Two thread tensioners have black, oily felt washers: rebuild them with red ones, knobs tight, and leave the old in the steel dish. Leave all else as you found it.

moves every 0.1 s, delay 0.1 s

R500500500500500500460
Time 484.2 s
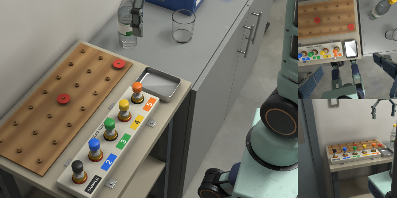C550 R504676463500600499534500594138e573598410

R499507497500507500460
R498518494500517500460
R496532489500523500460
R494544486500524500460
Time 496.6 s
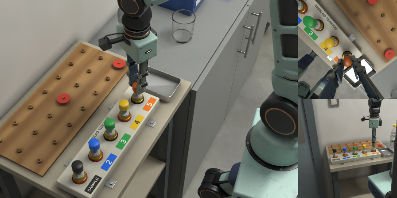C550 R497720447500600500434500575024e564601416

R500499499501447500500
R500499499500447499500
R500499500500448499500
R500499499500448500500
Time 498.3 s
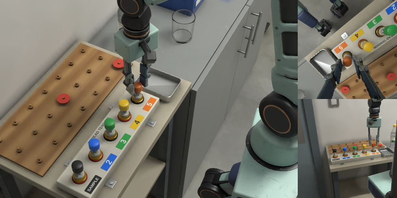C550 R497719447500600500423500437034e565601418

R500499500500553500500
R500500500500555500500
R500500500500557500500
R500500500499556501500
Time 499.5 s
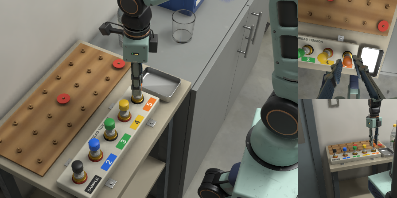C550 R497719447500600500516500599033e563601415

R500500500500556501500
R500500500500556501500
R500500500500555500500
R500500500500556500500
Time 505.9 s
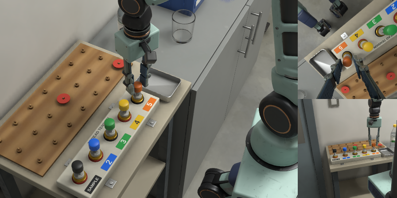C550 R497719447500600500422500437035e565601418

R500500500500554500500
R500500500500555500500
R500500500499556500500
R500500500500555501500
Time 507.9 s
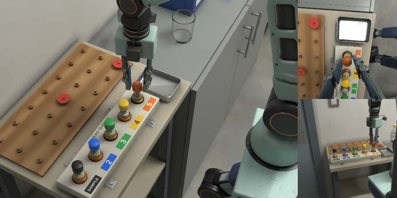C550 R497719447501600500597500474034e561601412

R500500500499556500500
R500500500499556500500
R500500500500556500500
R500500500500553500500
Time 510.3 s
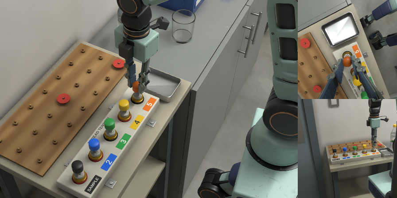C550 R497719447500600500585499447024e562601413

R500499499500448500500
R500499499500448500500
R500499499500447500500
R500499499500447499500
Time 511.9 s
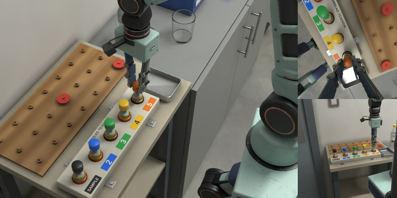C550 R497719447500600499415500553024e564601417

R500499500501448500500
R500499500501447500500
R500499500501447500500
R500499500501452500500
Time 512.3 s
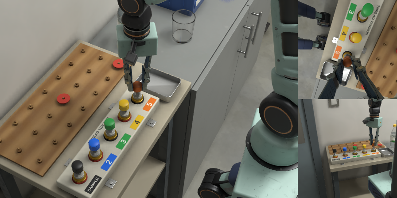C550 R497719447500600499403500477024e564601418

R500499500501469500500
R500499500500489500500
hold
hold
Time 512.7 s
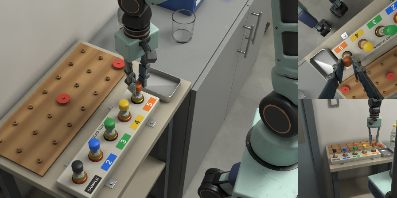C550 R497719447500600499424500435024e565601418

R500499500500500500510
hold
hold
hold
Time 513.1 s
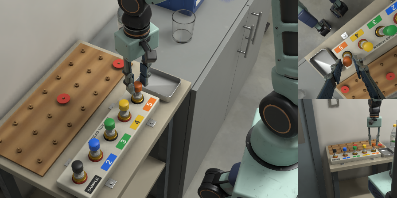C550 R497719447500600499424500435034e565601418

R500500500500504500500
R500500500500523500500
R500500499500544500500
R500500499500554500500
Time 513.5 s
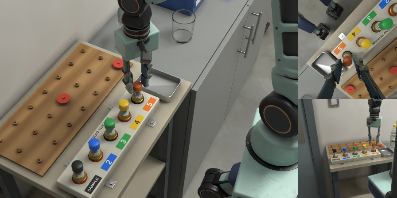C550 R497719447500600500411500455034e565601418

R500500500500556500500
R500501501500556500500
R500501500500556500500
R500500500500556501500
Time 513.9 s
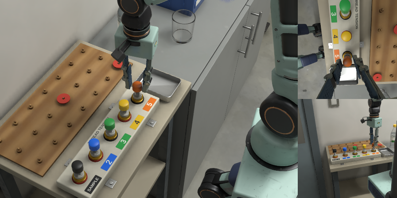C550 R497719447500600500407500536034e564601417

R500500500500556501500
R500500500499556500500
R500500500499556500500
R500500500500556500500
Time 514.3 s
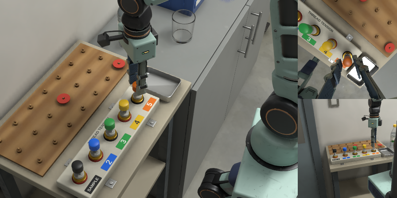C550 R497719447500600500465500594034e563601415

R500500499500555500500
R500500500500555500500
R500500500500556500500
R500500500500556501500
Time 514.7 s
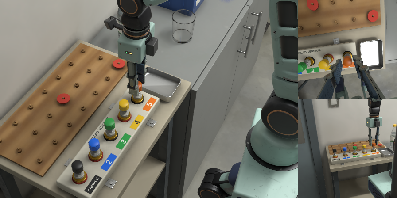C550 R497719447500600500545499589034e563601414

R500500500500556501500
R500500500499556501500
R500500500499556500500
R500501500500556500500
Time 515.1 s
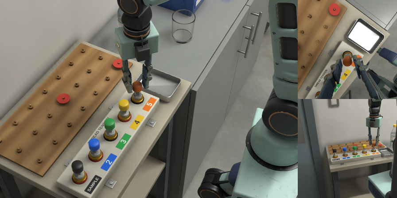C550 R497719447500600500597500525034e562601413

R500501500500555500500
R500500500500555501500
R500499500500556501500
R500500500500556500500
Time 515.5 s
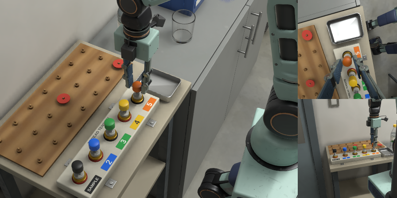C550 R497719447500600500584500446034e561601412

R500500500499556500500
R500500500499556500500
R500500500500553500500
R500500500500536500500
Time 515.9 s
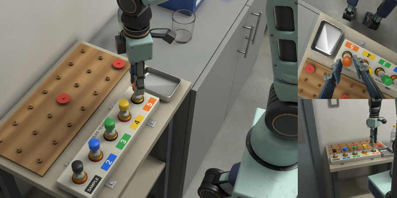C550 R497719447500600499516499401034e561601411

R500500500500517500500
R500500500
hold
hold
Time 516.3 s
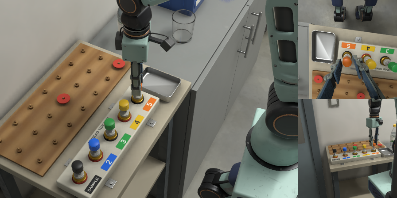C550 R497719447500600499492500400034e560601410

R500500500500500500484
hold
hold
hold
hold
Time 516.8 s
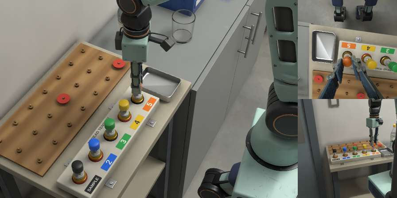C550 R497719447500600500492500400025e560601410

hold
R500500499500488500500
R500500499500466500500
R500499499500450500500
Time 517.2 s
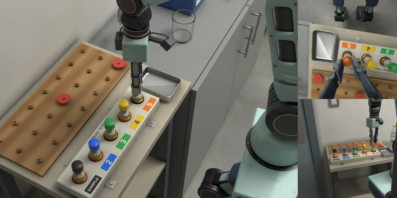C550 R497719447500600500498500400024e560601410

R500499499500444500500
R500499499500445500500
R500499499500445500500
R500499499500444500500
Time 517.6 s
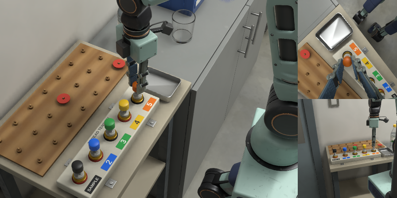C550 R497719447500600500569500427024e561601411

R500499499501444500500
R500499499501445500500e504500505
R500499499500445500500
R500499499500444500500
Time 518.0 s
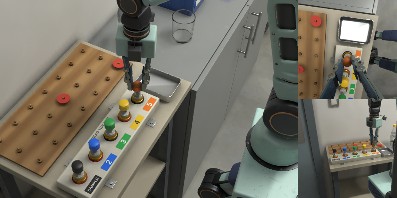C550 R497719447500600500600500501024e562601413

R500499499500444500500
R500499499500445499500
R500499499501445499500
R500499499500444499500
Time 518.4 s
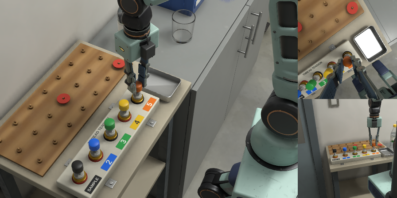C550 R497719447500600500567500575024e563601414

R500499499501445499500
R500499499501445500500
R500499499500444500500
R500499499501445500500
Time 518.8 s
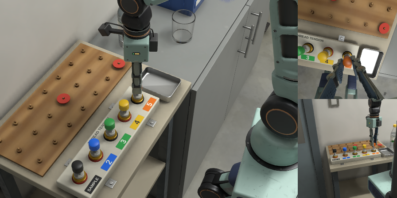C550 R497719447500600500490500599024e563601415

R500498499501444500500
R500498499501444499500
R500498499501445500500
R500498500500445500500
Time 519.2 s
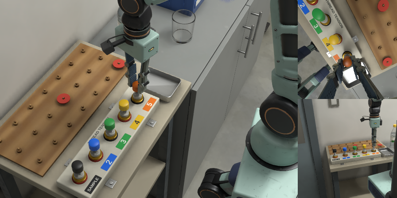C550 R497719447500600500420500560024e564601416

R500498499500445500500
R500498499501445500500
R500498499501445500500
R500498499500445500500
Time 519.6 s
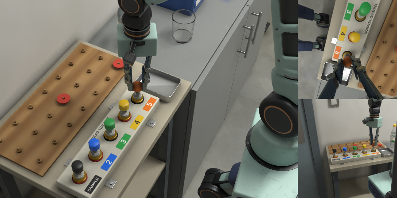C550 R497719447500600500402500482024e565601417

R500498500500445499500
R500498499500457499500
R500499500500479500500
hold
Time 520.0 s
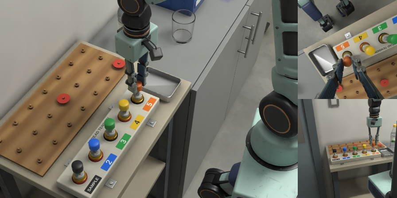C550 R497719447500600500441500419024e565601419

R500500499500500500500
hold
R500500500
R500495500
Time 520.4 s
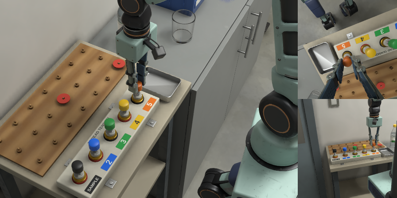C550 R497719447500600500445500416024e565601418

R500487500
R494483502500511500500
R483485507500531500500
R473491511500546500500
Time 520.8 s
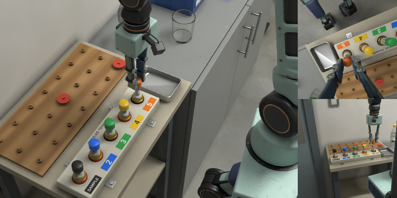C550 R496714447500600500440500420024e566600417

R467496513500550500500
R465499514500551501500
R465500514500550501500
R465501514500551501500
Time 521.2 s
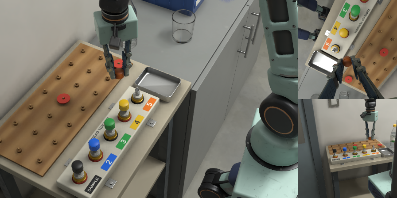C550 R483711453500600500402500479024e557604423

R464502514500551501500
R465505514500551501500
R466508514501551501500
R468514512501550501500
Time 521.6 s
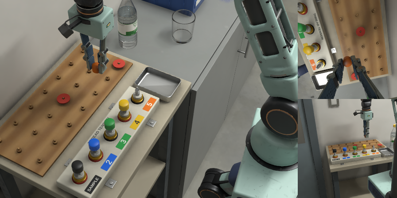C550 R467712458500600499415501553024e543611428

R471520510500550501500
R477525509500550501500
R484529507500550501500
R490527504500551501500
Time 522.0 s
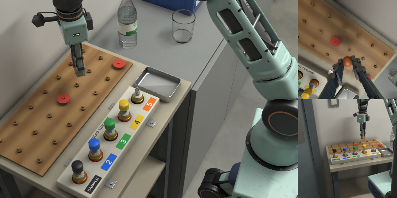C550 R455721463501600500473500596024e530620429

R495521502500551501500
R499513500501539501500
R501508500501520500500
R501504500
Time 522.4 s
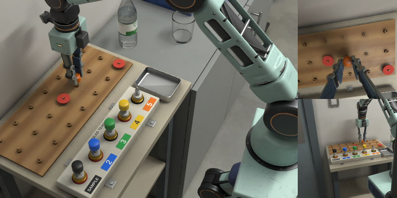C550 R452730464500600500542500591024e524625426

hold
R500500500
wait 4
R499501501
R498502501
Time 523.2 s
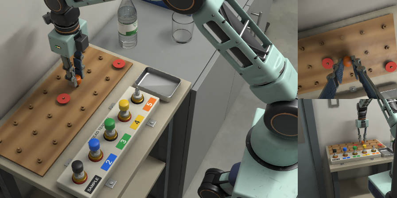C550 R452731464500600500546499589024e523625426

R499504501
R500505500
R500506500
R500505500
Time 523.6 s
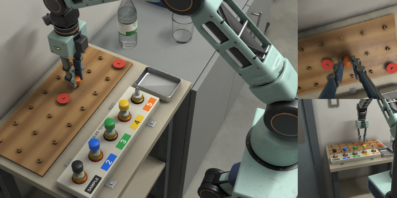C550 R452733464500600500546499589024e522626426

hold
hold
hold
R500500500500500500513
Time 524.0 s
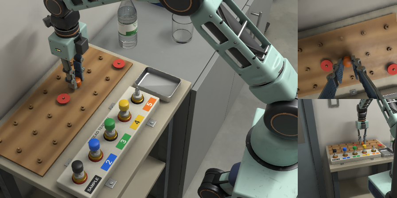C550 R452734464500600500546499589024e522626427

hold
hold
hold
hold
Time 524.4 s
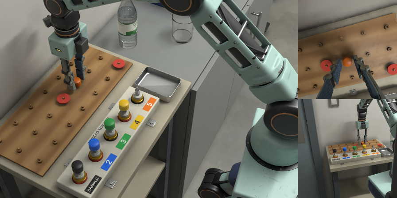C550 R452734464500600500546499589037e522626427

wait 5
R500501500
hold
hold
hold
R500491500
R500480500500500500487
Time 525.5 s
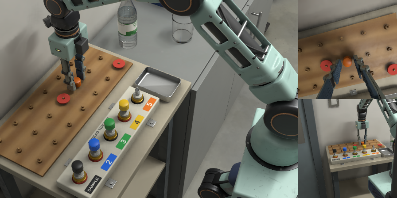C550 R452734464500600500546499589037e522626427

R502465499
R507457497
R520459492
R534470487
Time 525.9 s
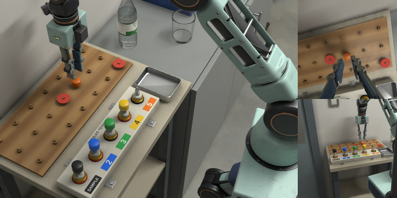C550 R453721464500600501546499589024e527621425

R544484483
R549495481
R551500479
R551501479
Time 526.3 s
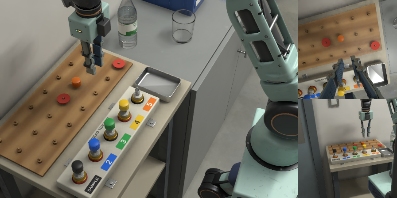C550 R471713457500600501546499589024e543609418

R550503480
R547507482499500499500
R533514487
R517519493
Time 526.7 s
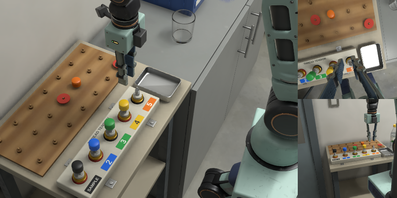C550 R492714449499600501546500589024e560601412

R505515498
R501508499
hold
R500501500
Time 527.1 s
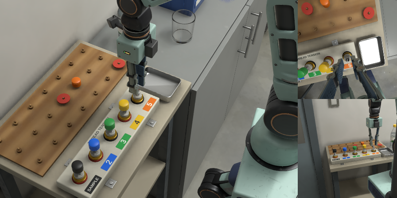C550 R497720447500600500546500589024e561601412

hold
hold
R500505500
R500510500
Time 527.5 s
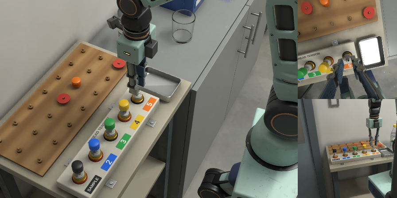C550 R497720447500600500546500589024e561601412

R500512500
R500511500
R500507500
hold
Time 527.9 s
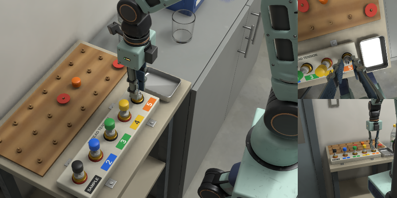C550 R497725447501600500546500589024e558602413

hold
R500499500500500500484
hold
R500500500
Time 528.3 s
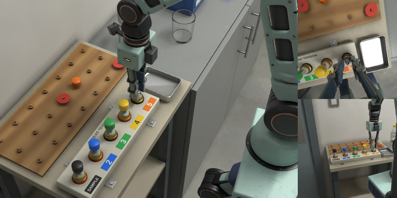C550 R497725447500600500546500589019e558602413

hold
hold
hold
R500494500
R500486500500500501500
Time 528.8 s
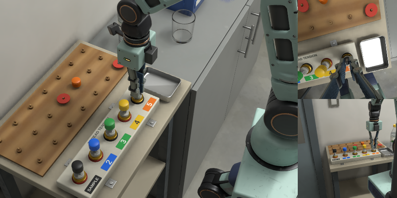C550 R497725447500600500546500589012e558602413

R500479500
R498475500
R483476498
R466481496
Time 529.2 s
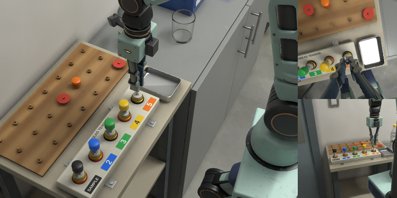C550 R497717447499600500546500589012e563600411

R453490494
R449499494
R448508493
R450516494
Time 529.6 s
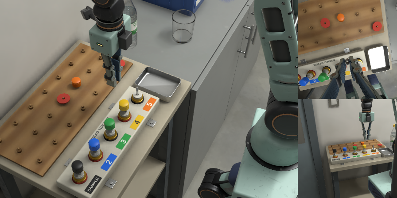C550 R479712445500600500546500589012e551604413

R459527495
R469536496
R481535498
R492528500
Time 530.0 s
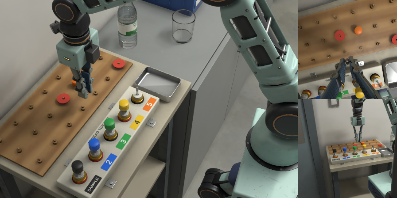C550 R461723442501600500546500589012e534613416

R499517500
R501509500
hold
hold
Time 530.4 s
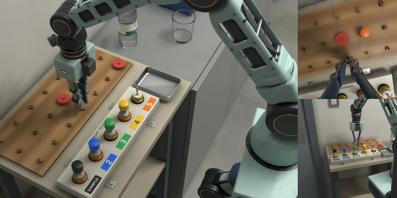C550 R459731442500600500546500589012e530616416

hold
R500501500
R500502501
R501503501
R501505500
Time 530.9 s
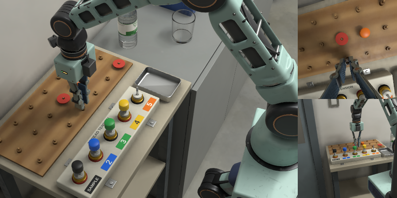C550 R459732442500600500546500589012e530616417

R500506500
R499505500
R500503500
hold
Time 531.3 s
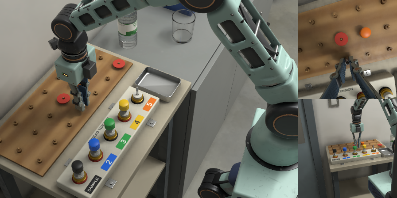C550 R459734442500600500546500589012e529617417

hold
hold
R500500500500500500513
hold
hold
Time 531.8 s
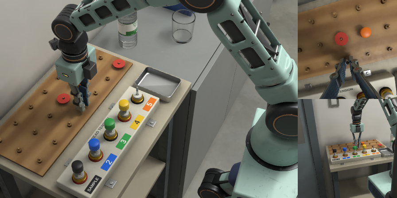C550 R459734442500600500546500589015e529617417

hold
hold
hold
R500491500
R500480500500500500511
